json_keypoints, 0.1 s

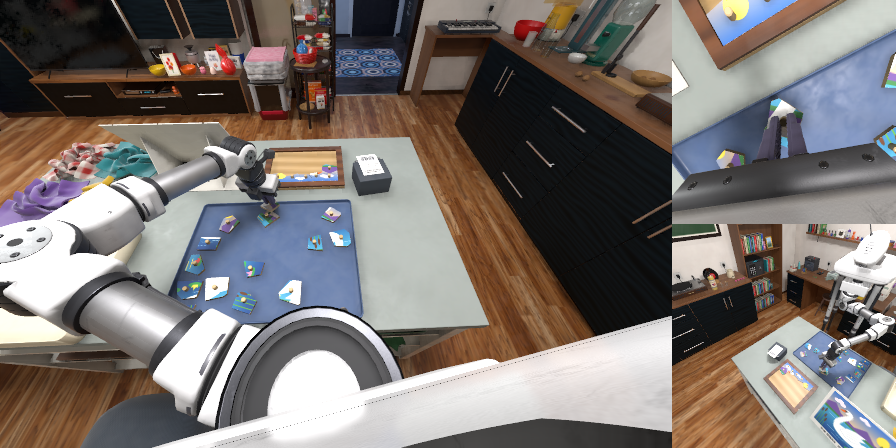R 781 92 71, 21 -10 -97, -40 -92 1, 10. Base. Camera 243 -16 610, 59 -13 -80, -21 -98 0
{"arm": {"points": [755.5, 104.4, 187.5, 787.0, 105.7, 70.7, 775.0, 78.3, 71.0]}, "base": [0.0, 0.0, 0.000]}

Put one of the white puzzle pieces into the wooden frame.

{"arm": {"points": [801.1, 53.6, 187.5, 830.8, 57.3, 70.9, 826.4, 37.5, 70.9]}}
